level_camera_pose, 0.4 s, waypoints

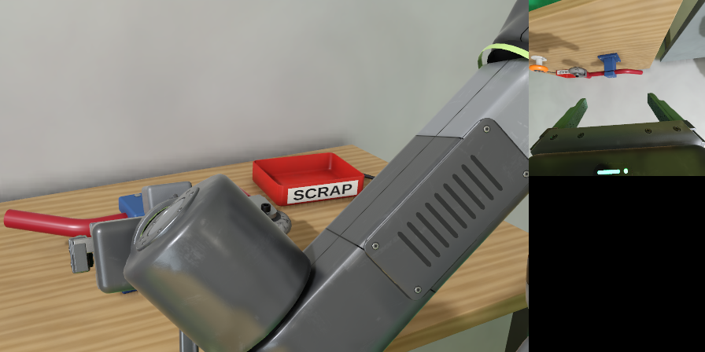R -83 267 510, -28 40 87, -95 3 -32, 110. Base. Camera 476, 2 37 93, 100 -4 0
R479567378472540587405503468110 B500500500

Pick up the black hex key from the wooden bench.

R479567377 B508478500
